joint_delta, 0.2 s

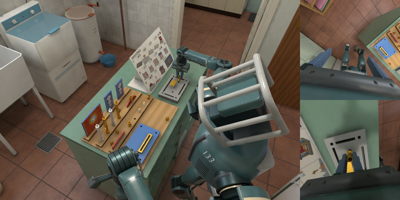R joints 106 125 -110 74 -97 80 -108, 72 -729 80, 0 0 -100, -86 52 0, 18. L joints 132 38 -102 103 -55 97 -116, 391 145 400, 0 0 -100, 0 -100 0, 110. Torso joints 436. Base. Camera 331 391 1108, -3 -66 -75, -100 5 -1

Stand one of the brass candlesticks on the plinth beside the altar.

R502499494498500495499490 B500500500
